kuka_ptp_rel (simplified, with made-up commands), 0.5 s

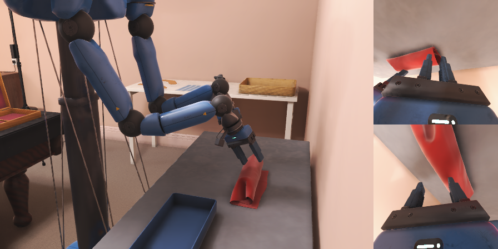R joints -18 21 87 0 -78 -55, 641 -35 111, 48 15 -86, -85 32 -41, 60. L joints -4 6 110 10 -93 -23, 542 147 117, 38 -19 -90, 49 87 2, 22. Torso joints 701. Base. Camera 815 -1121 568, -35 89 -29, 93 36 -1

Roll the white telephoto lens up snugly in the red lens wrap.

R: PTP_REL {A1 -0.71, A2 -11.77, A3 8.19, A4 -2.21, A5 23.28, A6 26.36}
L: PTP_REL {A1 1.44, A2 12.45, A3 -22.08, A4 20.20, A5 9.61, A6 -30.02}
